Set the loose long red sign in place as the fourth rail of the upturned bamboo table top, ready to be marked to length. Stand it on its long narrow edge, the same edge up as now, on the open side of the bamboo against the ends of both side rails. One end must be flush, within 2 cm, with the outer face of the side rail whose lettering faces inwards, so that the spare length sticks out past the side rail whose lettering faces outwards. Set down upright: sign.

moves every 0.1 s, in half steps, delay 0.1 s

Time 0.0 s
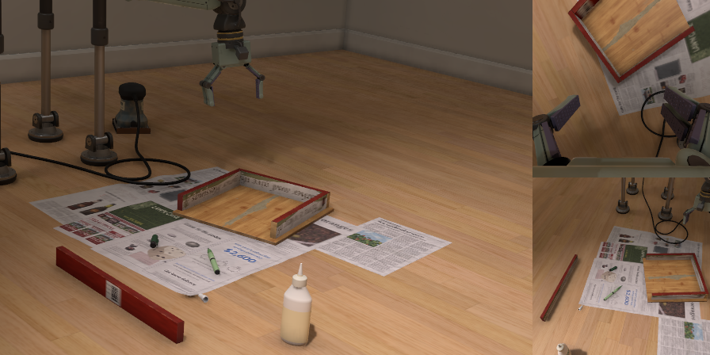C519 R491632781514599494409511461120e407549740

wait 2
R501500497500504500500
R506498494502510499500
R508498490503518498500
R511498488505524497500
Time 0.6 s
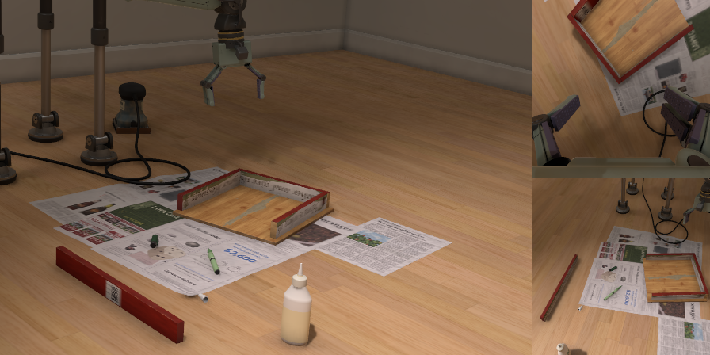C519 R492631780514599495406512468120e406550741

R516496483507530496500
R518494477507536496500
R523492472508544495500e486510530
R523492469510550494500e484510536
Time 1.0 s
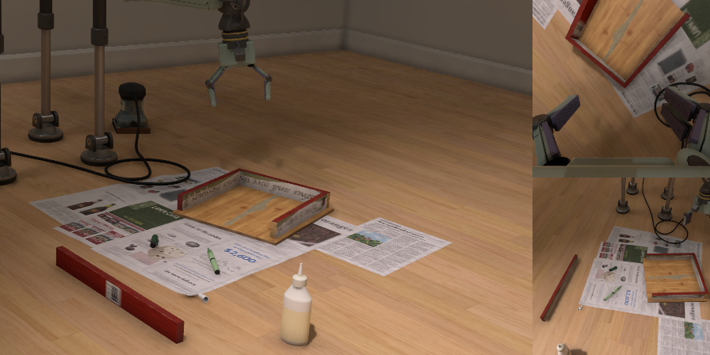C519 R495631776516599496402515490120e404551744

R526490458509556492500e486510537
R527490453512562493500
R527488445512568493500
R526486436514574492500
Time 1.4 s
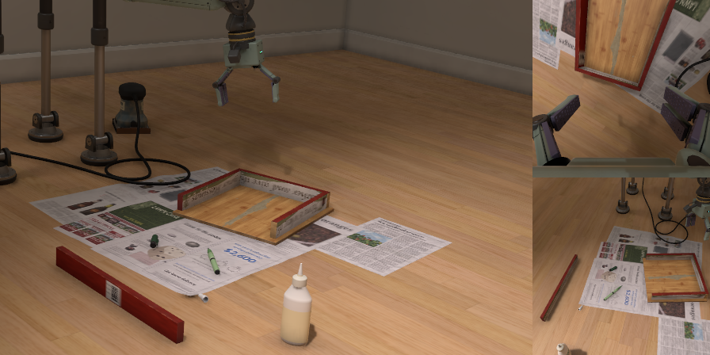C519 R501628767519598497408519534120e401553752

R525486430514578492500
R524486421515582490500
R520486415515586490500
R515484403517592489500
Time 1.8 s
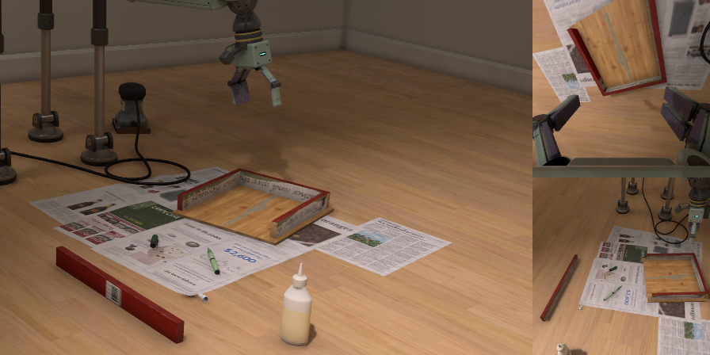C519 R506625751523597495446517582120e402554762

R509484400517594489500e532496544
R502482393517596489500
R495482386519600488500
R486482384520602487500
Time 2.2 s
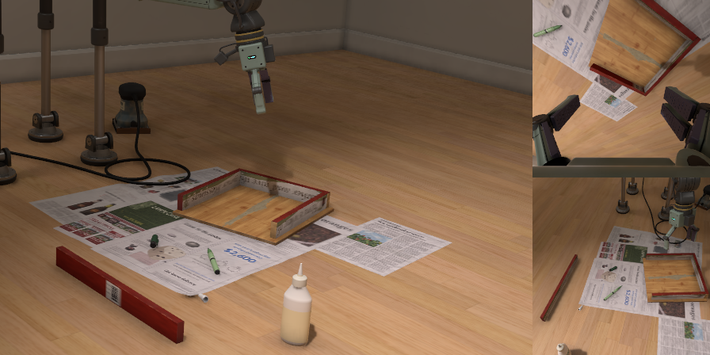C519 R507622729526596492514505599120e410553773

R477482380519604486500
R469482382519602486500
R459484382522604486500
R453484386522604486500
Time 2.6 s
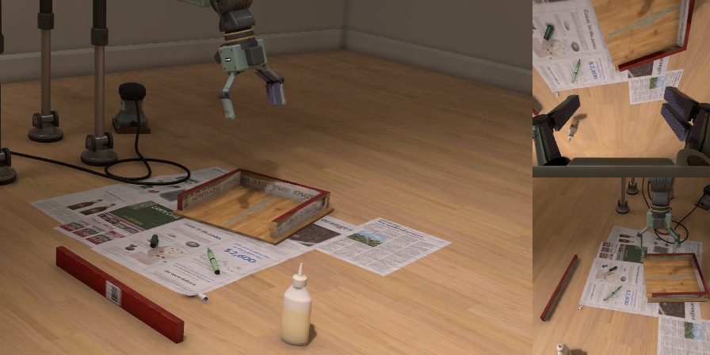C519 R502618703527595487579486560120e424550778

R445482386521604485500
R440482392520600483500
R434482397520598483500
R432482401520596483500
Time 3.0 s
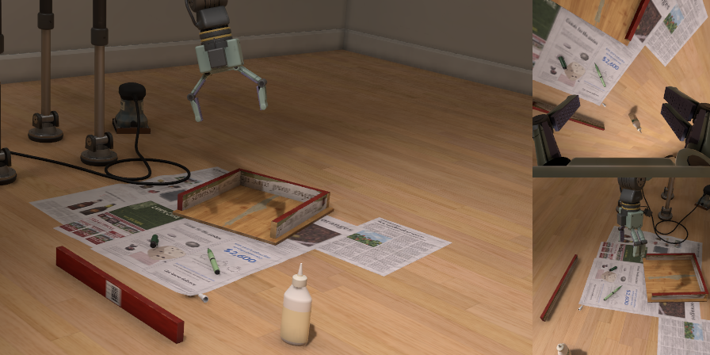C519 R490614678527595483594470485120e440543774

R427482406520594483500
R426482414520592483500
R425480422519588481500e545456436
R426480426519582481500e539454431
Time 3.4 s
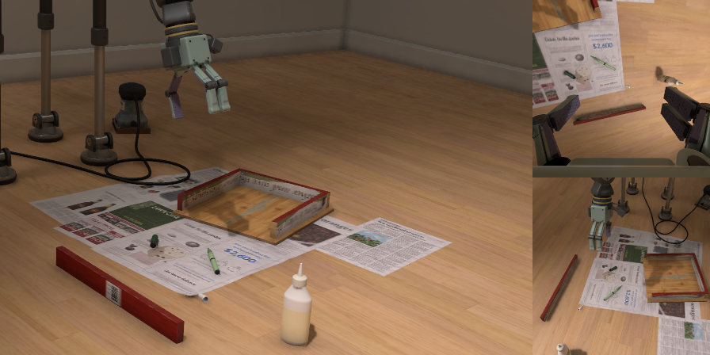C519 R472609657526594479550468419120e454532758

R425480429517580482500e530456427
R429480438516574483500e520460431
R432480443514568482500e513460433
R432480448513564483500e507460432
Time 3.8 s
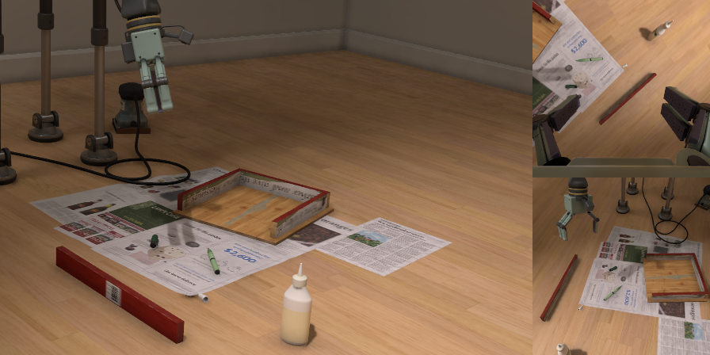C519 R458606644527593476500476403120e458525746

R437480452511558484500e503462437
R440480457511554484500e499466442
R446482463510548486500e495468447
R449482468509544488500e494470452
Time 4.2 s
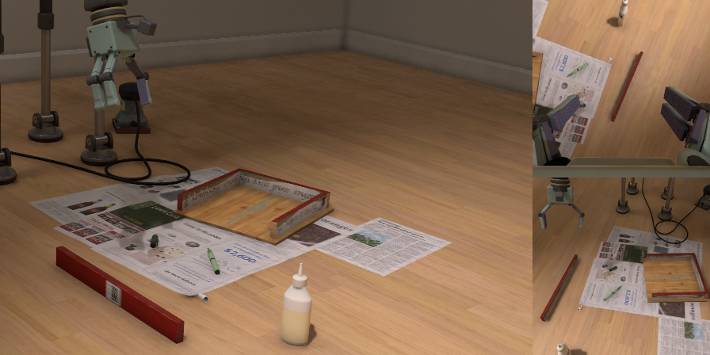C519 R443601633528592473452489413120e459515728

R457484473507536489500e491474459
R462488477506530491500e489480464
R470488481505526492500e491484470
R477490486503520493500e493486478
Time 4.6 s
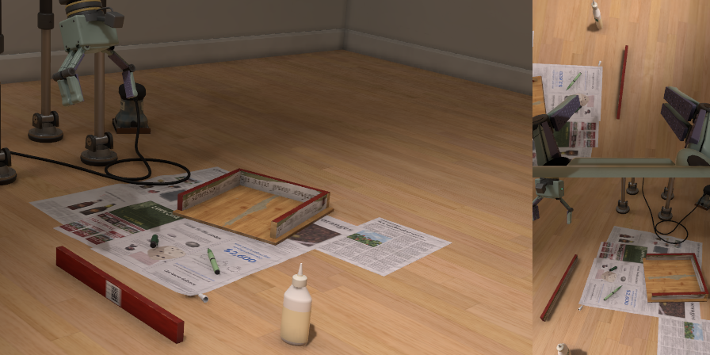C519 R435598628528591471432498427120e457510721

R484494489502512496500
R491498494501506497500
hold
hold
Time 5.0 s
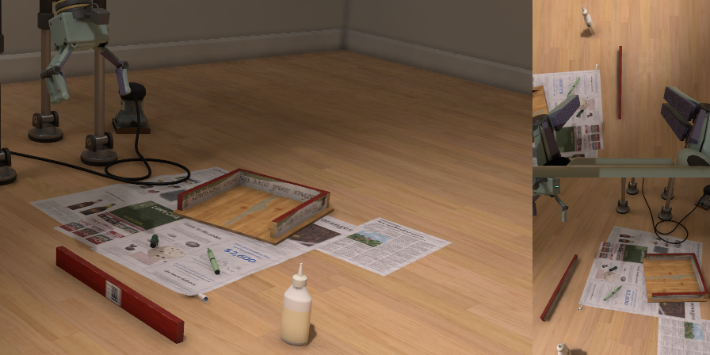C519 R432597626529591470428500431120e456509718

hold
R500502500
R498508501e502508499
R498518501e502518499
R501530502e502530499
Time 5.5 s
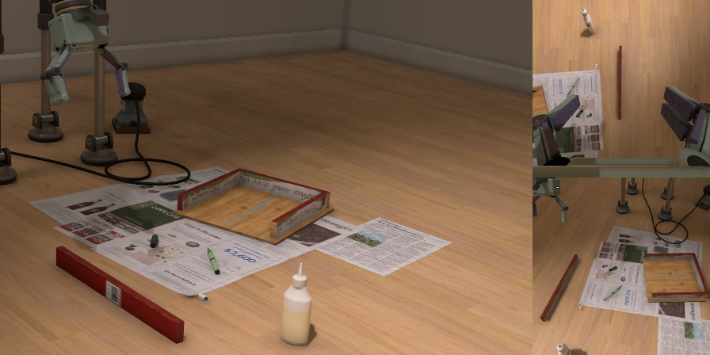C519 R432598626529591470428500431120e456510718

R503536501e500538500
R500544500e498542501
R500552500e494544499
R500546500e497540499
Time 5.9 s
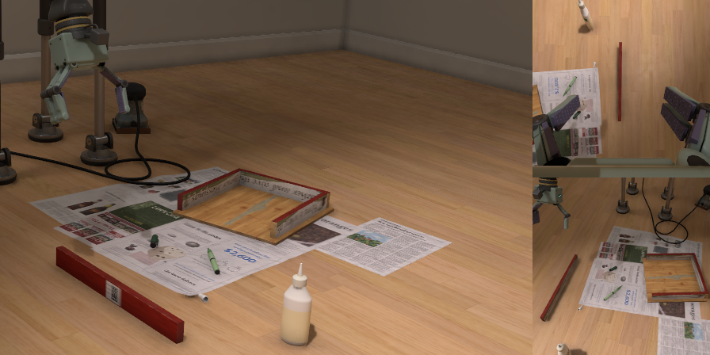C519 R433609626529591470428500431120e455520718

R500538500e500538500
R500536500e500538500
R500536500e500538500
R500540500e500540500
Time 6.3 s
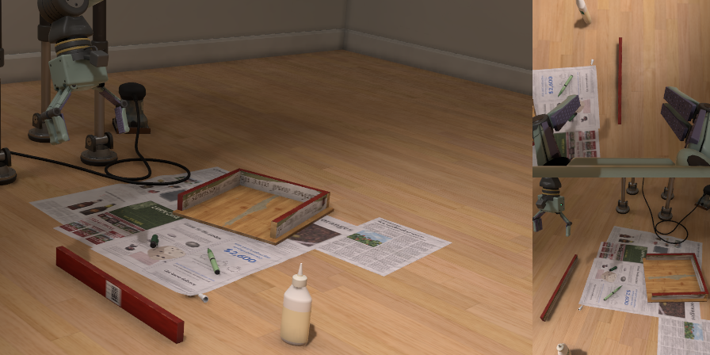C519 R433617626529591470428500431120e455528718

R500538500e500540500
R500536500e500538500
R500536500e502536499
R500542500e500540500
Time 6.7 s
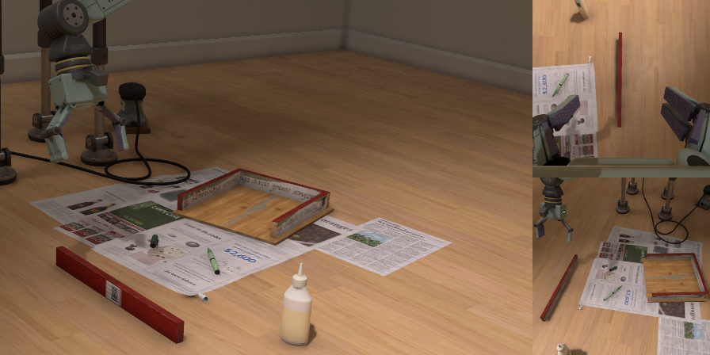C519 R433625626529591470428500431120e455535718

R500540500e500540500
R500536500e500538500
R500536500e500536500
R500536500e500536500
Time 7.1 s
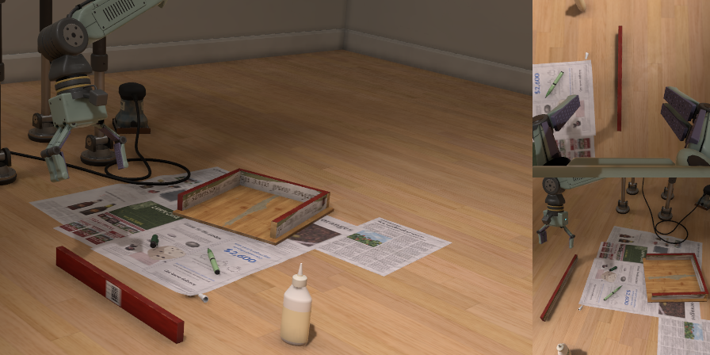C519 R433634626529591470428500431120e455545718

R498538501e500538500
R500540500e500540500
R500540500e500540500
R500538500e500540500
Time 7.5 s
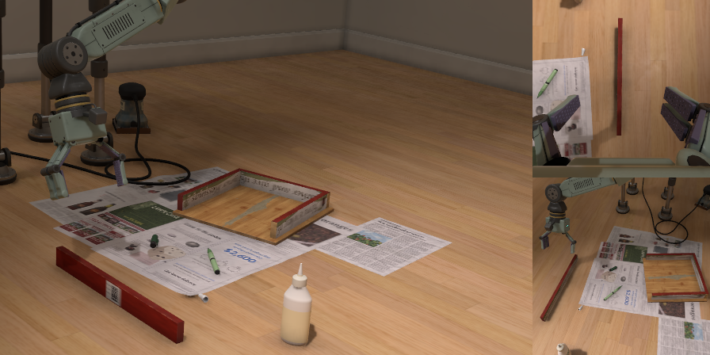C519 R433643626529591470428500431120e455554718

R500538500e500540500
R500540500e500540500
R500540500e502540499
R500538500e502540499
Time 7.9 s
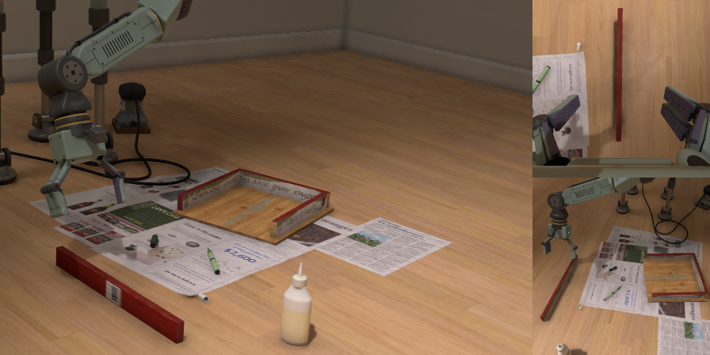C519 R432650626529591470428500431120e455560718

R500532500e503538501
R500522500e504530500
R500514500e503518501
hold
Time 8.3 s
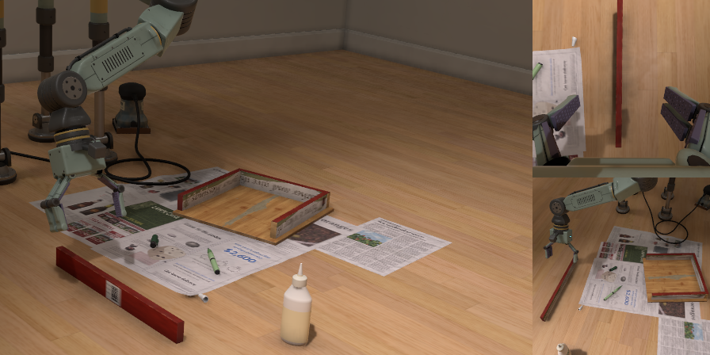C519 R432656626529591470428500431120e456569718

hold
hold
hold
R507514493500500500460
R515526486500500500460
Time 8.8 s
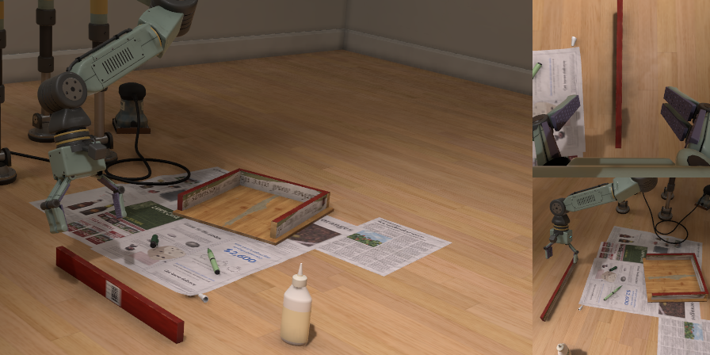C519 R432657626529591470428500431120e456569718

R522534482500502500460
R524540478500502500460
R526546474500500500460
R528548473500500500460
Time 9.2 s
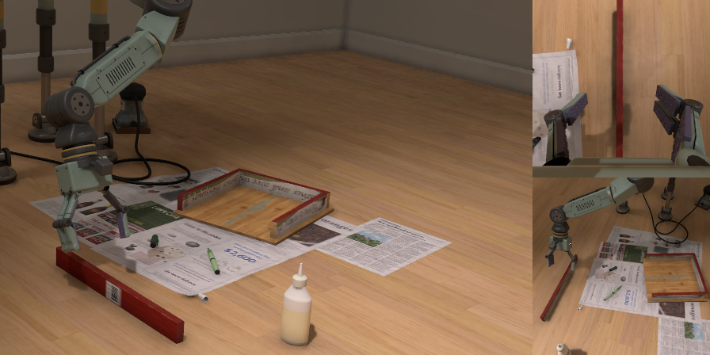C519 R437665621528591470427500431094e451572715

R528546473500500500460
R527544476498500501468
R522536479
R518532484
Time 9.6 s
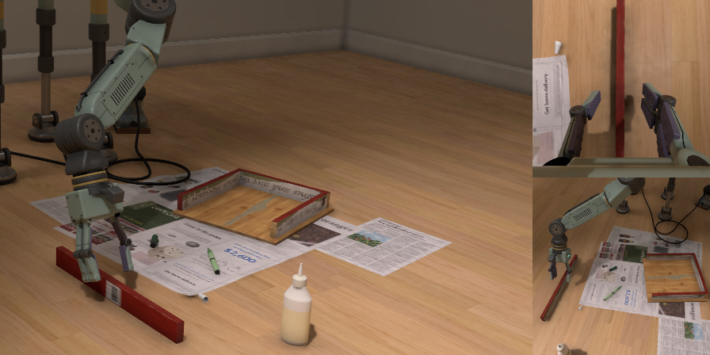C519 R444675616528591470427500431057e443574710

R513524487
R511514491
R504506495
hold
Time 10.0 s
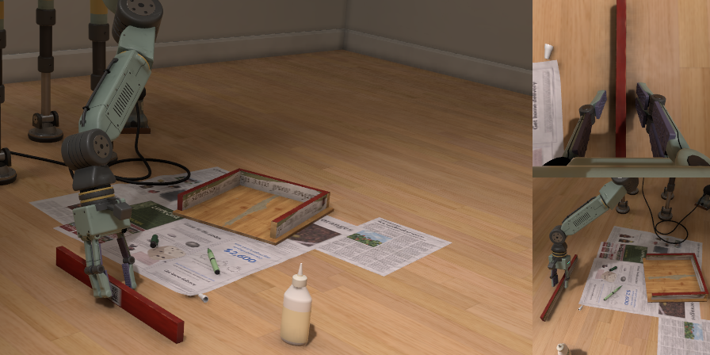C519 R446679614528591470427500431048e439575708

hold
R500500500500500500460
R500500500500500500460
R500500500500500500460
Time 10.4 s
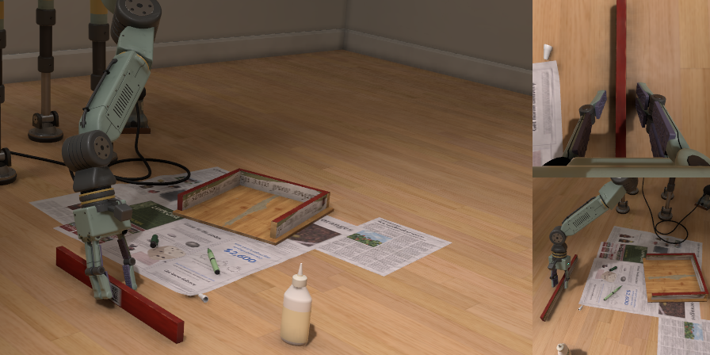C519 R446679613528591470427500431045e438576708

R500500500500500500462
hold
hold
hold
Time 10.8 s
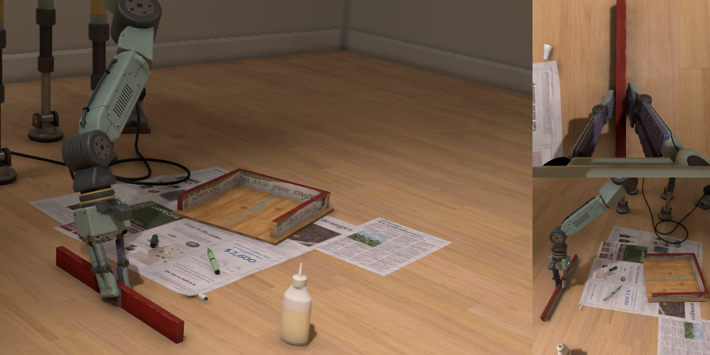C519 R446679613528591470427500431016e438576708

hold
hold
hold
hold
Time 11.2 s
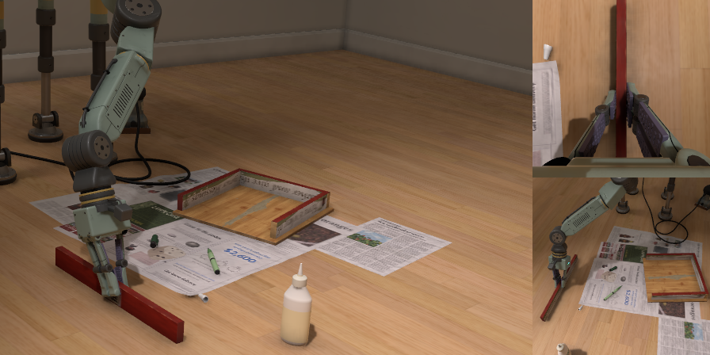C519 R446679613528591470427500431014e438576708

hold
R501480502
R501458502
R505438504
R505428511e554466518
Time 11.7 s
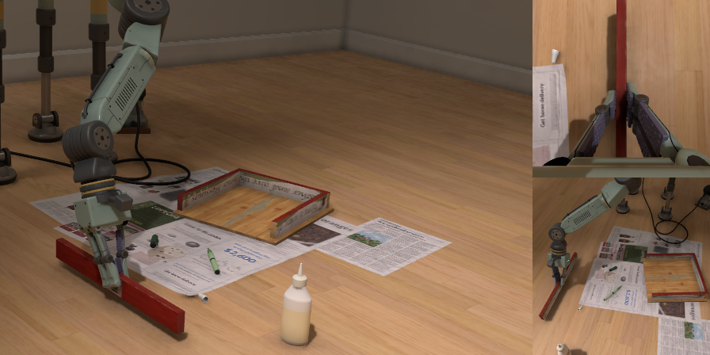C519 R446673614528591470427500431014e442574710

R512416523502496499500e565460528
R519416538502492499500e565464537
R528426556501492502500
R535436568501490502500
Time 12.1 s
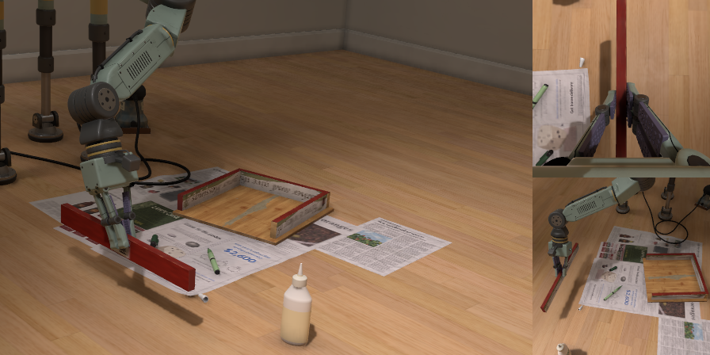C519 R450654622529591470430500429014e460565720

R539456577502490499500
R542470587502490499500
R545482592501490502500
R544490590501490502500
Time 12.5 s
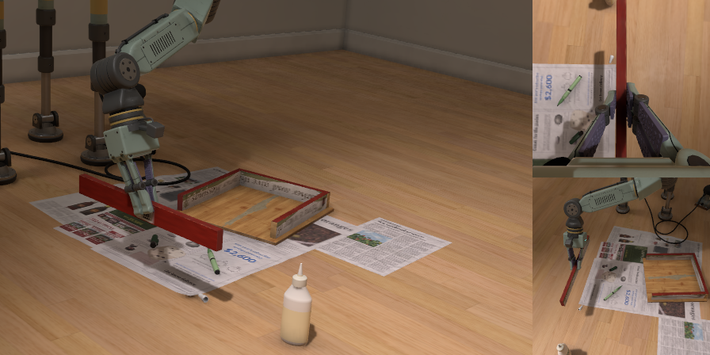C519 R459647640531591473435499424014e471563737

R545492592502490499500e535488582
R546492594502490499500e530484583
R545492592503490501500
R544492590501490502500
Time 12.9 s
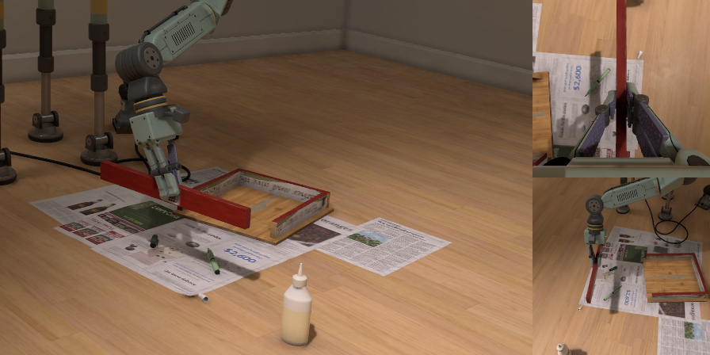C519 R467645657533591475440500420014e476561751

R545492592500490500500
R545492592502490499500
R546492594502490499500
R543492588501490502500
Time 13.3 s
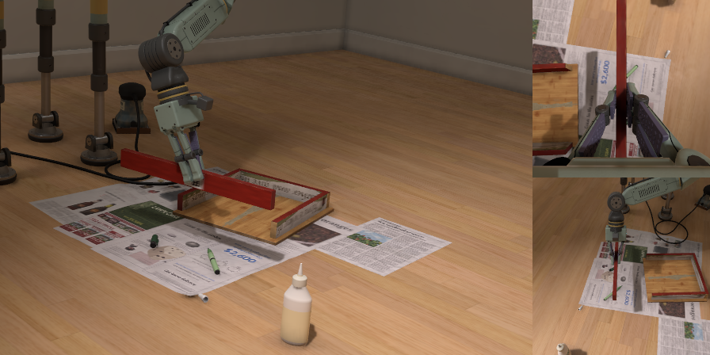C519 R478643680535591478447500415014e480556775

R540492579
R535492572500496500500
R529494558
R521496541
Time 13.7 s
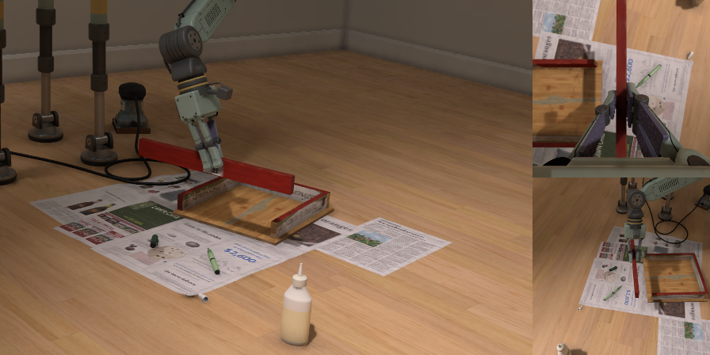C519 R485641694536591478450499414014e479552788

R514498529
R507498515
R503498505
hold
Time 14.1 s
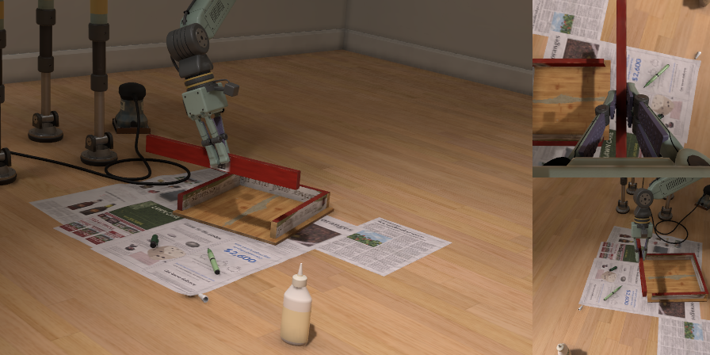C519 R488641699536591479450500414014e478549795

hold
R510516501
R523534502
R531550504
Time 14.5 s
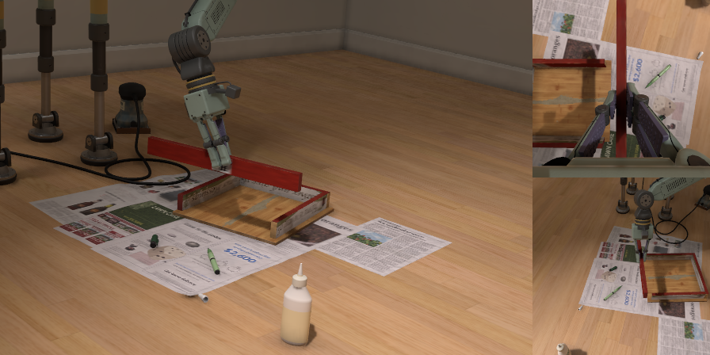C519 R490645700536591479450500414014e478551794

R535558504500502500500
R539568506
R542574507500502500500
R535576507
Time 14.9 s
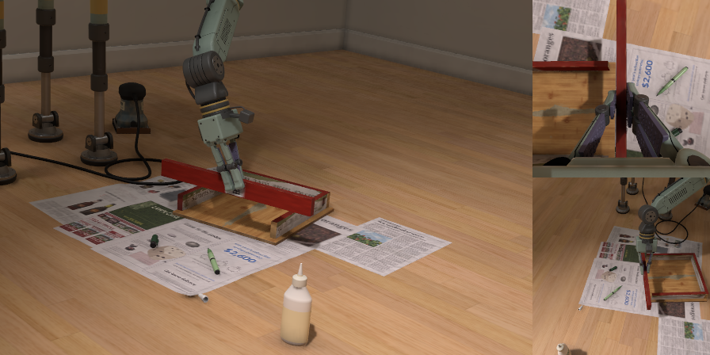C519 R498659701535591479449500414014e477556791

R529572508
R517558508
R510546505
R505534504
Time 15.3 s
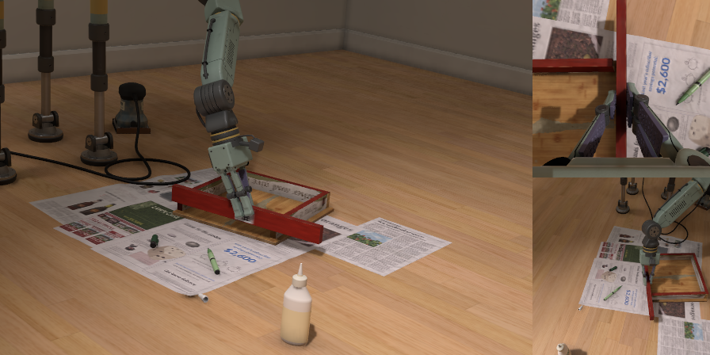C519 R503672702535591479448500414014e475562789

R503524505
R504514507
R505506508
R504500507
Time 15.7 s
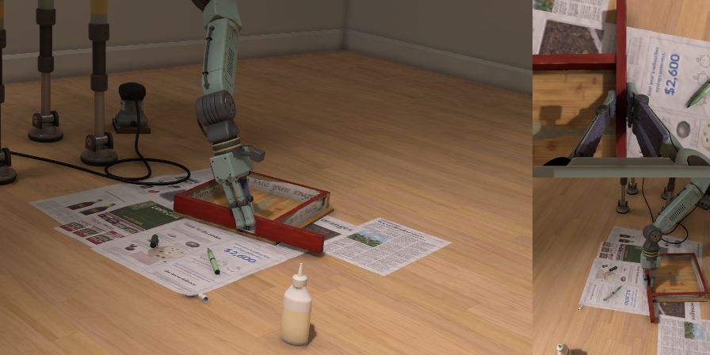C519 R504677703535591478448500414014e474565788

R504500507
R503500505
R502502503
R501504502
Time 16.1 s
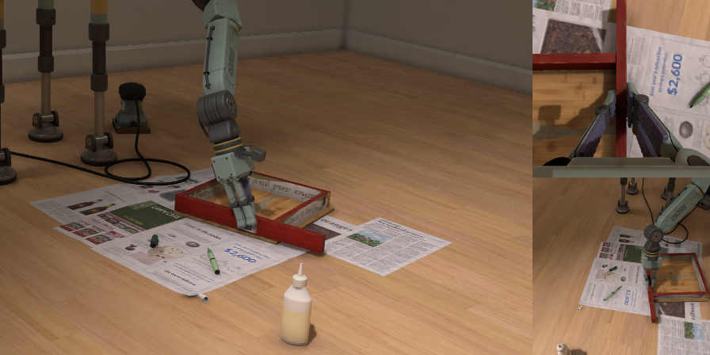C519 R504677704535591478449499414014e474565788

R501504502
R501502502
hold
R500502500
hold
R500500500500500500500
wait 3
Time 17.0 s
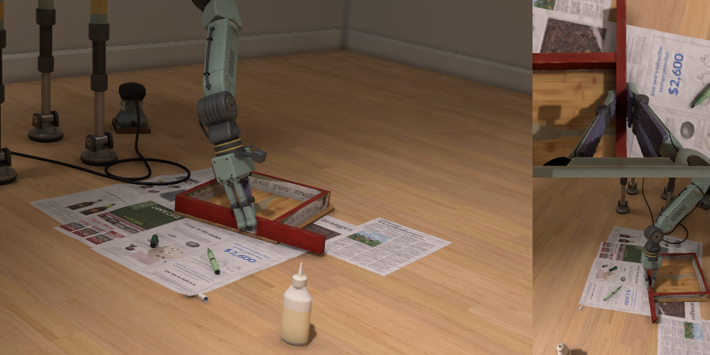C519 R504677705535591478449499414014e474565788

hold
hold
hold
hold
R500500500500500500524
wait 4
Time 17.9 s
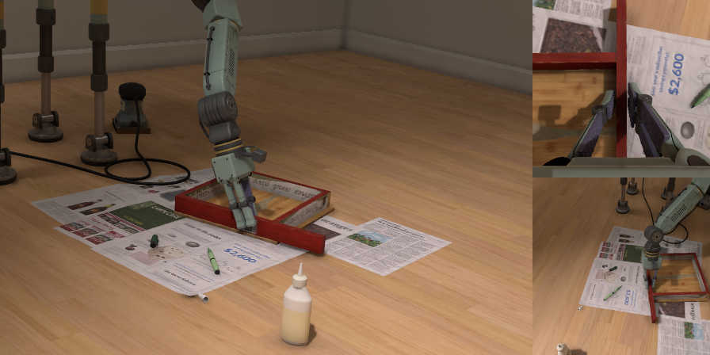C519 R504677705535591478449499414030e474565788

hold
R500500500500500500540
R500492500500500500540
R500478500502500499540
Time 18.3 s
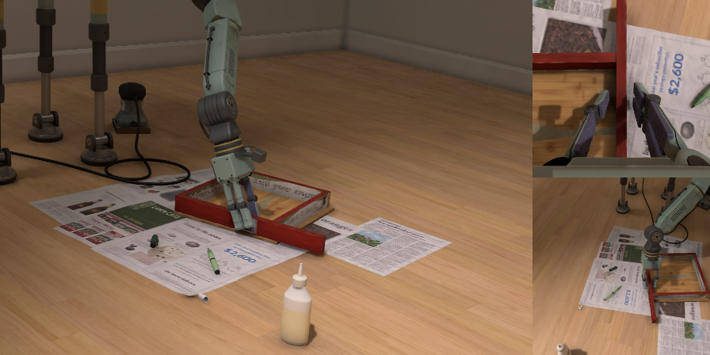C519 R504677705535591478449499414042e474565788

R498460501
R495446503
R492432505
R485420510
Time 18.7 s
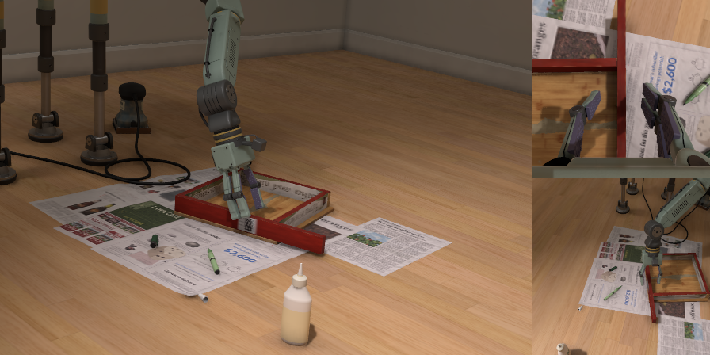C519 R504667705535591479449500414075e476557792

R478416514
R475420516
R475426516
R476442515
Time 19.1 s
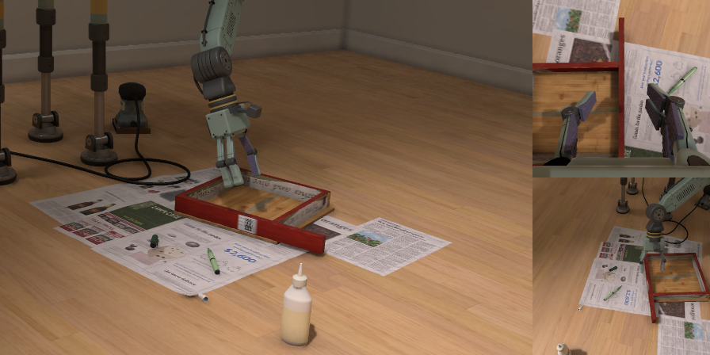C519 R499651708536591479449500414080e478549798

R480454513
R486468508
R492482505
hold
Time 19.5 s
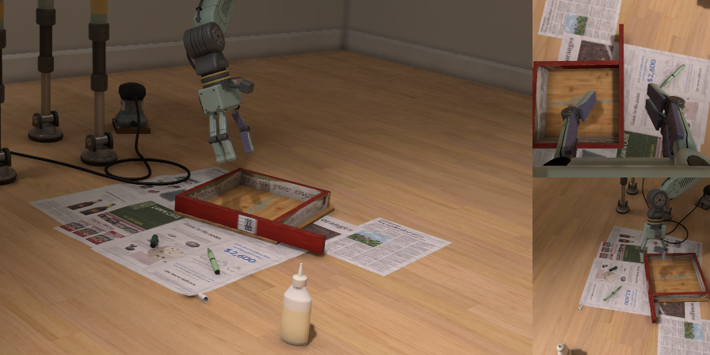C519 R495640710535591479449500414080e478541803

hold
hold
hold
hold
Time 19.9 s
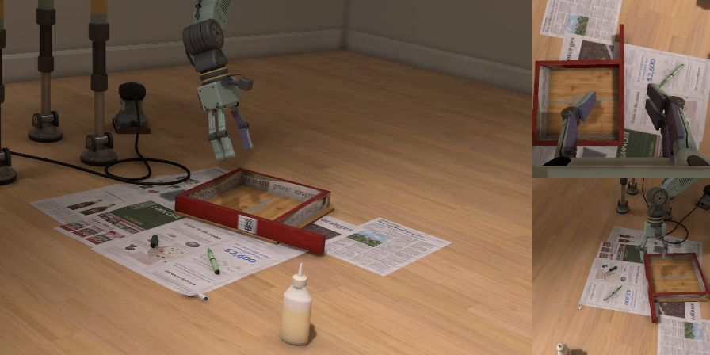C519 R495640711535591479449500414080e478541803

hold
hold
hold
hold
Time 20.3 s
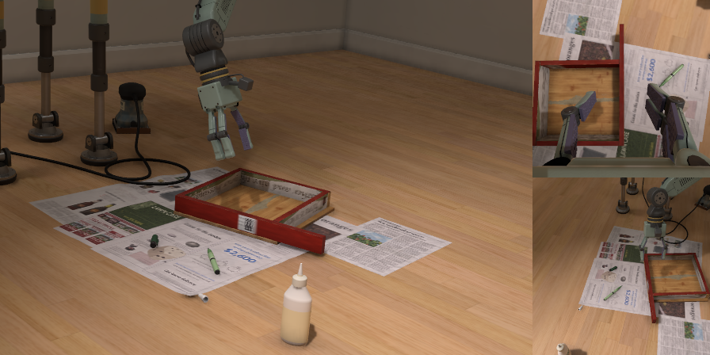C519 R495640711535591479449500414080e478541803

hold
hold
hold
hold
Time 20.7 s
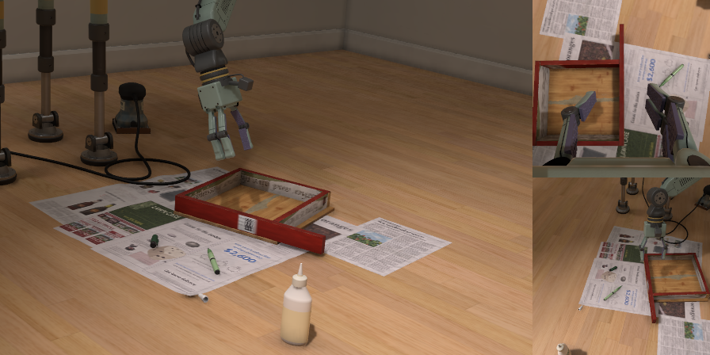C519 R495640711535591479449500414080e478541803

done
